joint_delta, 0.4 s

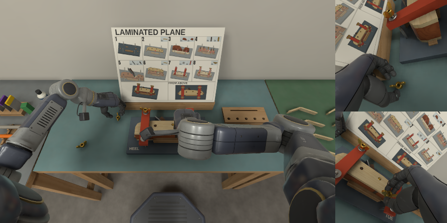R joints 24 53 -93 128 18 -111 85, 345 -39 162, 0 0 -100, 100 0 0, 9, tips 16 35 124, 24 60 125, 6 59 125, -10 43 56, -22 42 51. L joints 65 50 -83 80 79 -66 -57, 489 233 42, 0 0 -100, -45 89 0, 30, tips 15 -24 124, 24 -69 125, 6 -70 125, -10 -40 66, -22 -39 60. Torso joints 679. Base. Head 0 57. Camera 103 1 667, 54 0 -84, 0 -100 0

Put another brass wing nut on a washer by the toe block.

R207653534319671454782491t501516494i498490496m500492497r500500500l501499501 L501500500502499500501501t500500500i500500500m500500500r500501500l500500500 B500500500
